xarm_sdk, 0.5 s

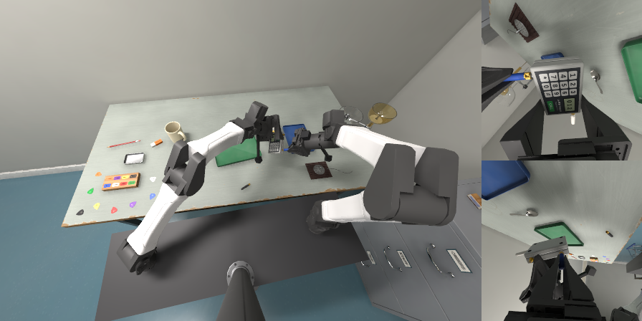R 357 -292 153, 47 62 -62, -84 52 -11, 9. L 439 -256 133, 29 -77 -57, 47 63 -62, 65. Camera 19 -12 729, 49 -9 -87, -18 -98 0
right.set_servo_cartesian([357.1, -292.1, 153.1, -170.1, 50.7, -114.1])
right.set_gripper_position(97)
left.set_servo_cartesian([438.8, -256.1, 133.3, -132.7, 32.9, 173.8])
left.set_gripper_position(731)

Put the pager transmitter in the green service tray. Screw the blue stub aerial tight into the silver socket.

right.set_servo_cartesian([356.3, -291.4, 153.0, -196.3, 49.7, -147.4])
right.set_gripper_position(51)
left.set_gripper_position(618)
